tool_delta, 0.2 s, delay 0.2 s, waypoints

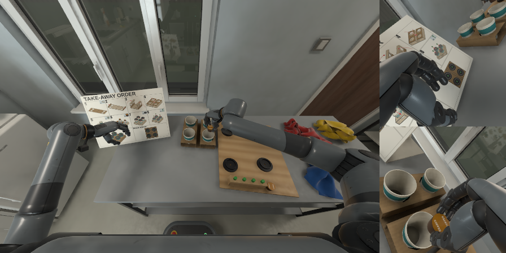R 114 517 451, 1 100 -1, -47 1 88, 29, tips 17 24 123, 26 70 124, 6 69 124, -14 43 57. L -341 519 379, 21 97 13, -60 23 -77, 44, tips 17 -17 124, 26 -77 124, 6 -77 124, -15 -77 121. Base. Head 0 49. Camera 653, 0 75 66, 100 0 0

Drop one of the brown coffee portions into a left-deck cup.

R542632499499500482485t500508499i500495499m500496499r500500500 L500501500500501500501t500500500i500501500m500501500r500500500 B500500500 E500500
